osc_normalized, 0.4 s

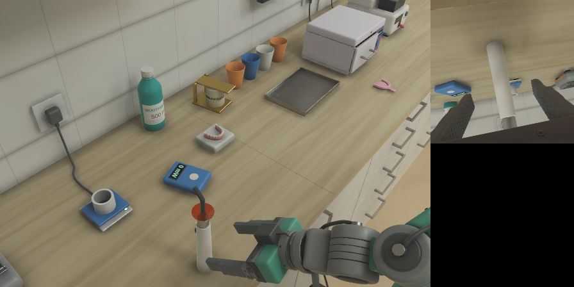R 290 -377 1026, 12 -81 -57, 99 15 0, 88. Camera 641 -91 1680, -56 -51 -66, -67 74 0

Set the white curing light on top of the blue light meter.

[0.036, -0.272, -0.219, 0.002, 0.002, 0.009, -0.09]
